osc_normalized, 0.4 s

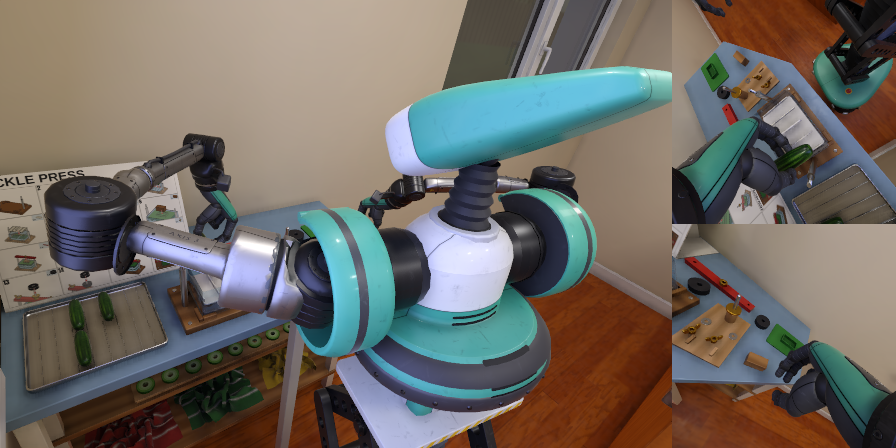R 448 -139 153, 0 0 -100, 98 18 0, 18, tips 15 30 125, 24 63 125, 6 63 126, -10 40 66, -21 39 60. L 433 308 193, -9 50 -86, -14 85 51, 22, tips 14 -27 124, 23 -64 126, 6 -65 125, -10 -43 56, -22 -42 51. Base. Camera -304 408 718, 74 -43 -52, -42 -90 15

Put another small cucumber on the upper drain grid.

[0.000, 0.000, 0.000, 0.000, 0.000, 0.000, 0.63, 0.000, 0.000, 0.000, 0.000, 0.000, 0.000, 0.000, 0.000, 0.000, 0.000, 0.000, 0.000, 0.000, 0.000, 0.000, -0.009, -0.034, -0.383, 0.016, 0.004, 0.001, 0.85, 0.000, 0.000, 0.000, 0.000, 0.000, 0.000, 0.000, 0.000, 0.000, 0.000, 0.000, 0.000, 0.000, 0.000, 0.000, 0.000, 0.000, 0.000]
